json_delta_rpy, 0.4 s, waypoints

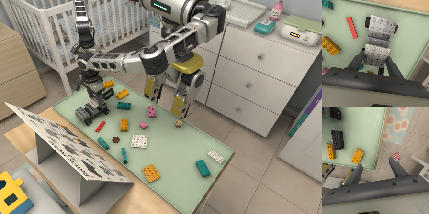R 350 -245 113, 0 0 -100, 50 -87 0, 76. L 459 -51 81, 0 0 -100, 2 -100 0, 63. Base. Camera 789 657 787, -52 -48 -71, -71 71 4

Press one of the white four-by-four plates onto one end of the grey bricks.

{"right": {"position": {"x": -0.1, "y": 0.1, "z": -0.2}}, "left": {"position": {"x": 0.0, "y": 0.0, "z": -6.8}, "grip": 0.48}, "base": {"forward": -0.1, "left": 0.1, "turn_left": 0.0}}
